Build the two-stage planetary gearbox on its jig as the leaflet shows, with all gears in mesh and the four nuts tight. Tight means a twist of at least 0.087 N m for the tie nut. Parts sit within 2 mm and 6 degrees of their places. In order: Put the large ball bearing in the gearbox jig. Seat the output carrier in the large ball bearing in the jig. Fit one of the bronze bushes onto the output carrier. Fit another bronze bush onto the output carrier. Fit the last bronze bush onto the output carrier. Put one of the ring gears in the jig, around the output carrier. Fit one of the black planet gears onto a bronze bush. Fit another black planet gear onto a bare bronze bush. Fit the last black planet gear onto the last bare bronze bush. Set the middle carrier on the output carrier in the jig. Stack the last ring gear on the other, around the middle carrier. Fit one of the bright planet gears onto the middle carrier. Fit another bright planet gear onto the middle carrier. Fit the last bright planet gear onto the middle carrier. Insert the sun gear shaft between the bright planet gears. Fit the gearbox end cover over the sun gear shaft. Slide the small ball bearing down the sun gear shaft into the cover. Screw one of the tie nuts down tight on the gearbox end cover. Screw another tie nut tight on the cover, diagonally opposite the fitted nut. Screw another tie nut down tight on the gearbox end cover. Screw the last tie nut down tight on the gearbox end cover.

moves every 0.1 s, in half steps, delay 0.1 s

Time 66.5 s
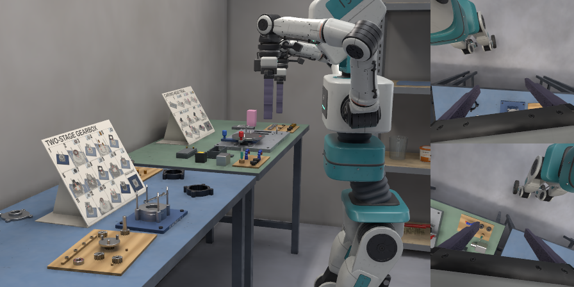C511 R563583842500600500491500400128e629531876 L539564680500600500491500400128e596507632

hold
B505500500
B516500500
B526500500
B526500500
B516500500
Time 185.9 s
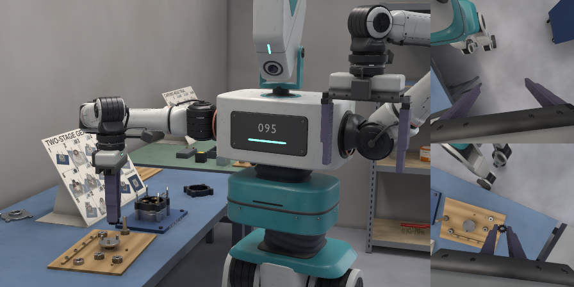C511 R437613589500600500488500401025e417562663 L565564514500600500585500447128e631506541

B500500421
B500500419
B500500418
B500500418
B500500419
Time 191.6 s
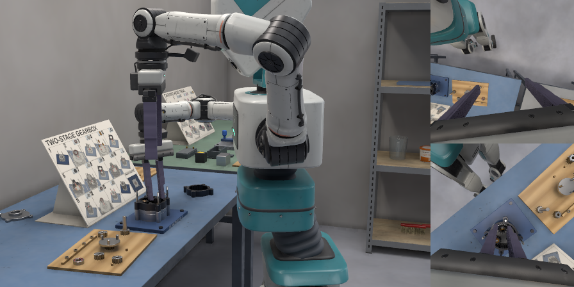C511 R454629677508599491410504456025e489568745 L468564549500600500504500400128e531506509

R501502498513490513500
R500502500512496510500
R500502500507500507500
R500500500
hold
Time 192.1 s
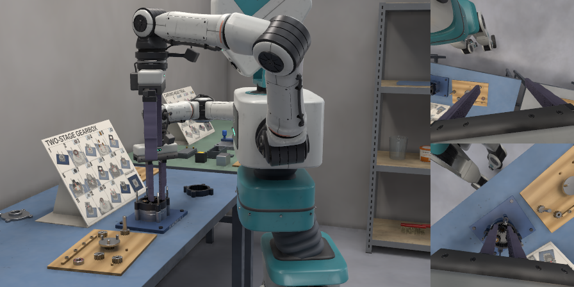C511 R454630677500600500412500453025e487568744 L468564549500600500504500400128e531506509

hold
R500506500
R500510500500502500510
R500508500500502500507
hold
hold
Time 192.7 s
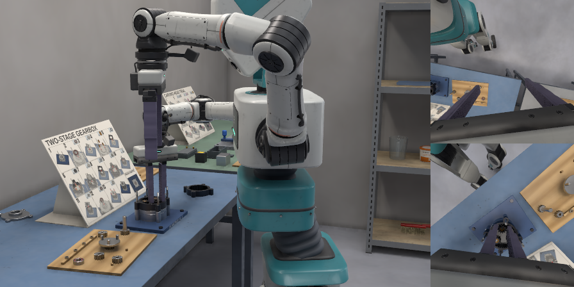C511 R454631677500600500411500454033e487569744 L468564549500600500504500400128e531506509

hold
hold
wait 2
R500486500
R500470500
R497446493
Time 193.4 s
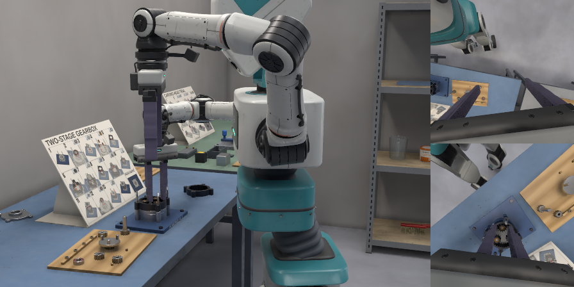C511 R454628677500600500411500454032e487568744 L468564549500600500504500400128e531506509

R493432481500500500540
R479448452500500500540
R467478423501500498540e432486432
R460502407501500498540e430492421
R460514404500500500531
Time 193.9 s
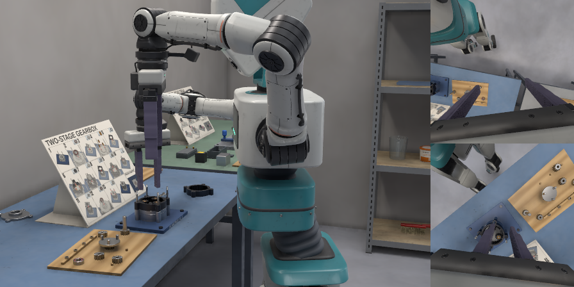C511 R447618661501600500411501454064e473563730 L468564549500600500504500400128e531506509

R459518406
R457518405
R458520403
R458520403
R460520404
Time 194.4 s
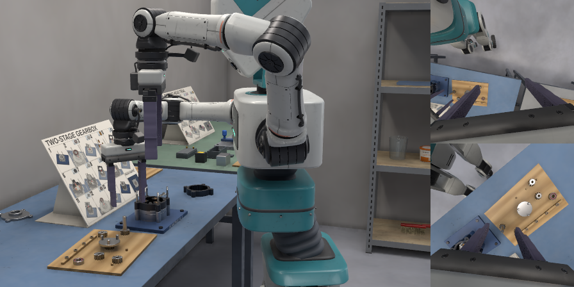C511 R435623635501600501411501454073e460565705 L468564549500600500504500400128e531506509

R459524409
R466538425
R476550446
R487548472
R493536493
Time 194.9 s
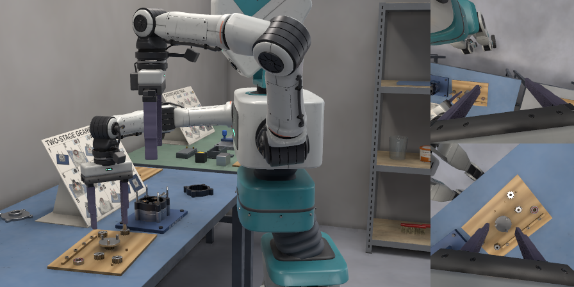C511 R428632618501600501411501454073e457567687 L468564549500600500504500400128e531506509

R497520501499502502500
hold
R500500500
hold
R500502500
R501510503
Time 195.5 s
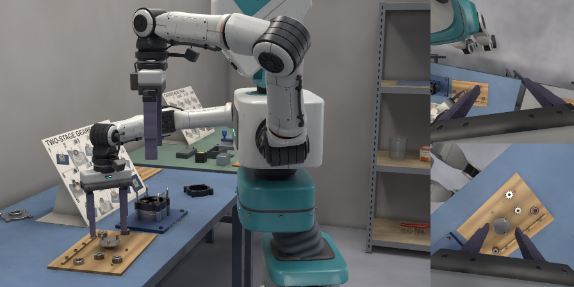C511 R427635618500600500411500454073e458570686 L468564549500600500504500400128e531506509

R501518503
R501526503
R502532501
R502528501
R500516500
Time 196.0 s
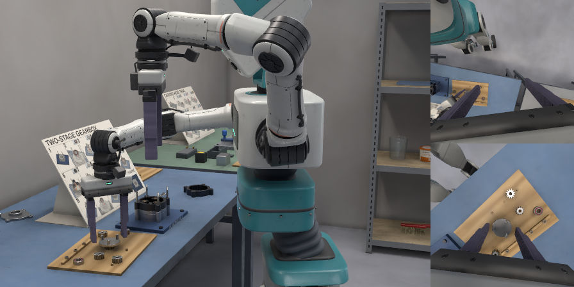C511 R428642618500600500411500454073e458573687 L468564549500600500504500400128e531506509

R500506500
R500502500
R500500500500500500460
R500500500500500500460
R500500500500500500460
hold
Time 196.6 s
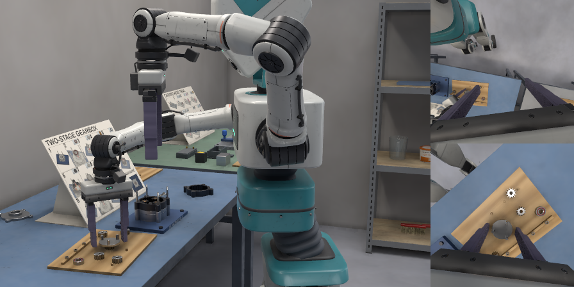C511 R428643618500600500411500454073e458574687 L468564549500600500504500400128e531506509

R500500500500500500460
R500500500500500500490
R500500500500500500490
R500500500500500500490
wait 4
R500490500
R500478500
R501458503
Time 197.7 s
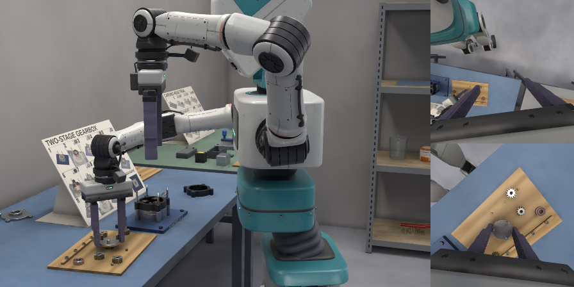C511 R428642618500600500411500454057e458573687 L468564549500600500504500400128e531506509

R504444512500498500500
R515444543500488500500
R524454573500478500500
R530462589500474500500
R532464593501474498500
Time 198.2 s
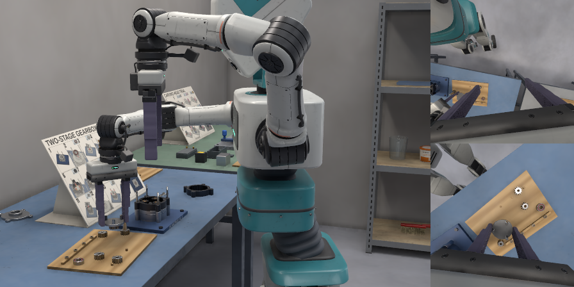C511 R432629630499600500417499445057e460567702 L468564549500600500504500400128e531507509

R531464595501472498500
R531466595501472498500
R531466595501474498500
R531464595501474498500
R532464593501474498500
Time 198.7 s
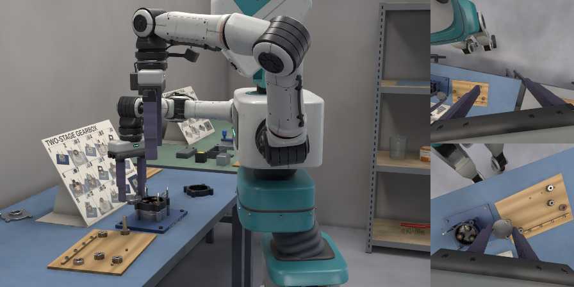C511 R440619655499600500433499426057e471563727 L468564549500600500504500400128e531507509

R532468593501474498500
R531480592501472498500
R528498585501472498500
R519532558501482498500
R510562528
